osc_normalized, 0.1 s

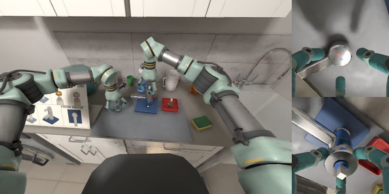R 582 -29 156, 0 0 -100, -4 -100 0, 47, tips 0 -30 145, 27 17 146, -28 17 145. L 541 178 60, 6 0 -100, -13 -99 0, 59, tips 0 37 147, 32 -19 146, -33 -18 147. Base. Head -1 42. Camera 109 0 529, 74 -1 -67, -2 -100 0

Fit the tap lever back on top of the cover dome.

[0.000, 0.000, -0.008, 0.000, 0.000, 0.000, 0.55, 0.000, 0.000, 0.000, 0.000, 0.000, 0.000, 0.000, 0.000, 0.000, -0.003, -0.002, -0.041, 0.000, 0.000, 0.000, 0.28, 0.000, -0.037, 0.000, -0.021, 0.012, 0.000, 0.032, 0.009, 0.000, 0.000, 0.000, 0.000, 0.000, 0.000]
